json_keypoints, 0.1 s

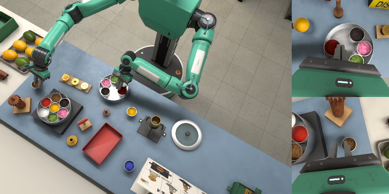R 834 -419 78, 52 -8 -85, -7 -100 5, 22. L 597 -17 68, 52 -1 -85, -10 -99 -5, 3. Base. Camera 1011 307 1194, -37 -12 -92, -50 86 9
{"right": {"points": [771.6, -409.8, 179.5, 835.8, -398.5, 76.5, 833.0, -440.4, 78.8]}, "left": {"points": [534.3, -16.6, 170.7, 595.8, -28.7, 67.8, 598.1, -6.2, 69.0]}, "base": [0.0, 0.0, 0.000]}

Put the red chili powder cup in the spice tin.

{"right": {"points": [771.4, -409.9, 179.5, 835.7, -398.7, 76.6, 832.9, -440.6, 78.9]}, "left": {"points": [534.9, -16.3, 157.8, 596.6, -27.0, 55.0, 598.6, -7.1, 56.1]}, "base": [0.2, 0.1, 0.000]}
